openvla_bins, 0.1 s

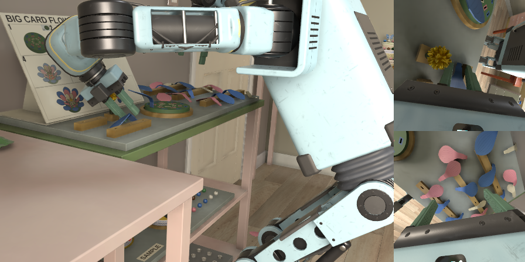R -19 -261 1483, -19 92 34, -61 -38 69, 110. L -175 -46 1104, 59 71 38, 79 -44 -42, 28. Base. Camera 1085, 5 -97 -25

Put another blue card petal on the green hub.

128 128 128 128 128 128 255 128 128 128 128 128 128 58 128 128 128
